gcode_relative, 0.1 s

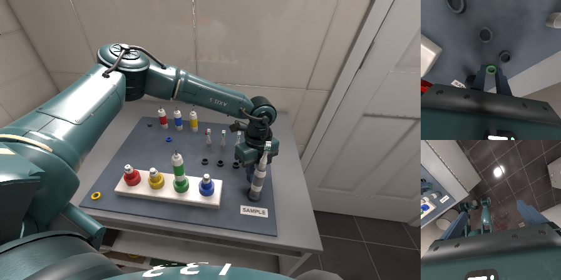R 395 -271 341, 0 0 -100, 0 -100 0, 110. L 473 94 23, -9 -12 -99, 81 -59 0, 21. Base. Head 29 42. Camera 103 40 484, 65 36 -67, 48 -88 0

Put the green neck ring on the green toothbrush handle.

T2 G91 G1 X-0.1 Y0.0 Z6.9 A0.0 B0.0 C0.0 S0.0
